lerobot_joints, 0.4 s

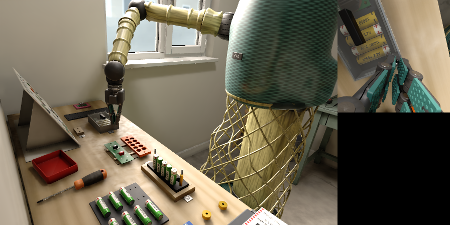R joints 102 41 49 108 -92 -55 -2, 692 -205 57, 2 0 -100, -91 41 -2, 7. Torso joints 748. Base. Camera 873 729 484, -41 -83 -38, -91 42 6
{"j1.pos": 102.0, "j2.pos": 41.4, "j3.pos": 49.2, "j4.pos": 107.7, "j5.pos": -92.4, "j6.pos": -55.3, "j7.pos": -1.5, "grip.pos": 7, "t1.pos": 748.2, "forward.pos": 0.0, "left.pos": 0.0, "turn_left.pos": 0.0}

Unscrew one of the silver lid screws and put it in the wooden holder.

{"j1.pos": 102.4, "j2.pos": 41.8, "j3.pos": 48.4, "j4.pos": 109.3, "j5.pos": -93.3, "j6.pos": -55.6, "j7.pos": -48.4, "grip.pos": 0, "t1.pos": 748.9, "forward.pos": 0.0, "left.pos": 0.0, "turn_left.pos": 0.0}
